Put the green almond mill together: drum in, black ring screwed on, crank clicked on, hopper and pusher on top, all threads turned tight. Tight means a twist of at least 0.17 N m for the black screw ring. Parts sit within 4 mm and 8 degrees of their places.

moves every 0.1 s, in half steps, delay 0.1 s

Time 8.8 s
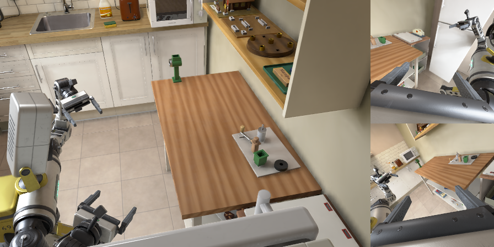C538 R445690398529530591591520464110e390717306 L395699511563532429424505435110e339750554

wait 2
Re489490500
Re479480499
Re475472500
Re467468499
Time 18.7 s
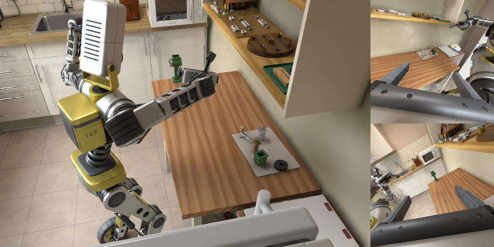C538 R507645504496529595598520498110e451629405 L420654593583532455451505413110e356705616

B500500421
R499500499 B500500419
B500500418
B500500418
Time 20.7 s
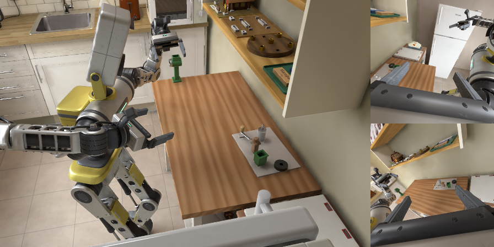C538 R478645433566530569567520428110e370629403 L482654558526532409403505474110e450705621

L501490501499496499500
L506486503496492499500
L517500505494486503500
L528522508496478510500
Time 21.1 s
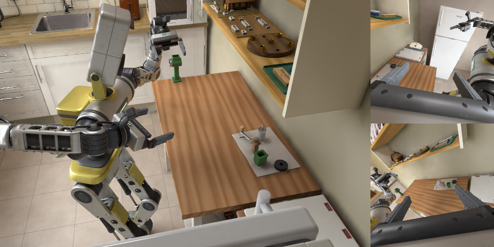C538 R478645433566529569567520428110e370629403 L483652558530530409405505470110e450706621

L541554512502474518500
L551580514505474524500
L560592511505474527500
L565592505503472525500
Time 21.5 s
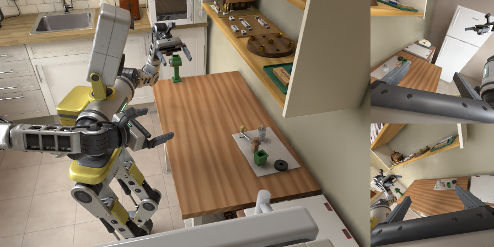C538 R478645433566530569567520428110e370629403 L492666561541536416412492453110e446714617

L568592499502470524500
L571590493502468524494
L573588488499468521500e470510496
L576586485497466520483e477504500
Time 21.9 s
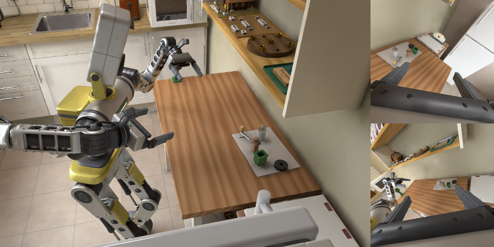C538 R478645433566530569567520428110e370629403 L507685560551546427428477435104e439719615

L578584483496466518500
L579578482495466517489
L579570479495466517500
L579560479496464518490
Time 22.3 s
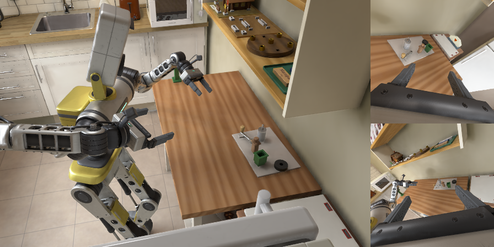C538 R478645433566530569567520428110e370629403 L524703556561551440450466420082e440718616

L578552481499464518500
L576544482500466520489e574468502
L576538482502466518500e585482485
L575532484503464520489e590500465
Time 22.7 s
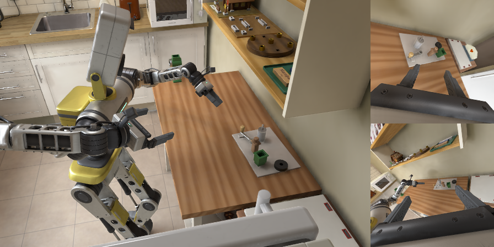C538 R478645433566530569567520428110e370629403 L540715552566560455477460411061e455712616

L573526482504464518500e593514445
L573522482507466518489e592516431
L570518482509468520500
L570514482509468520500
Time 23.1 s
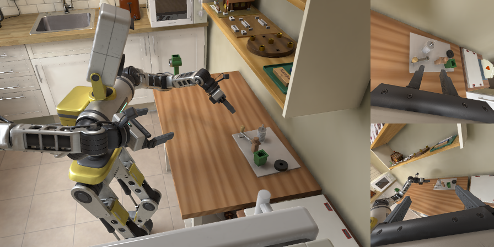C538 R478645433566530569567520428110e370629403 L556721548566571475506463407039e475715602

L568510482512468520500
L568508482513468518500
L566508484516470518500
L563510484517472520500e567448423
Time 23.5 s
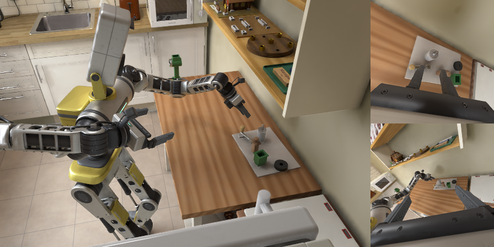C538 R478645433566530569567520428110e370629403 L571723544558581497533473409039e492711584

L561514487519472518500e560432430
L555520492519474518500e551428430
L540526497517482517500e539442434
L527530501516488515500e522456446
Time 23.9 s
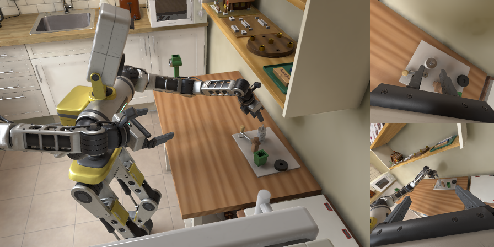C538 R478645433566530569567520428110e370629403 L584727542544588519553492415039e503697568

L516532504507494510500e511478469
L509526506e503494491
L503518503
hold
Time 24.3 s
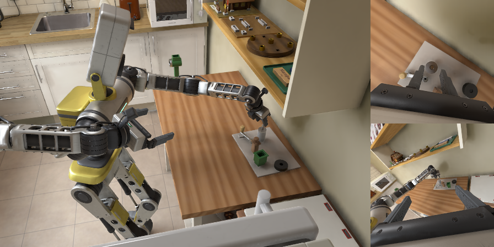C538 R478645433566530569567520428110e370629403 L587733542537589525556500417039e504694564

L500504500
hold
hold
hold
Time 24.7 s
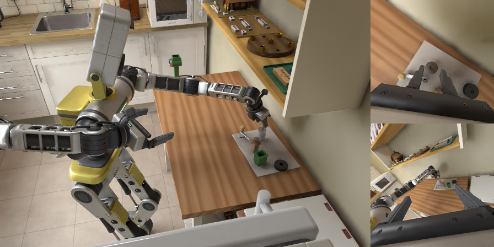C538 R478645433566530569567520428110e370629403 L587734542538589525556499417039e504694564

L506508503501496501500
L510516507503494500500
L511524506e503494491
L509530506500498500500e501496496
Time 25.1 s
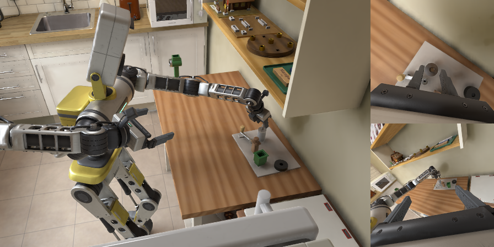C538 R478645433566529569567520428110e370629403 L588737543537589527558501419039e504693562

L506526506
L503522503
L503514500
hold
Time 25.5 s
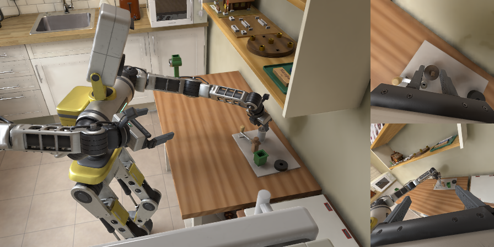C538 R478645433566530569567520428110e370629403 L589742544537589527559501419039e504694561

hold
hold
L501498501500500500467
hold
L500500500
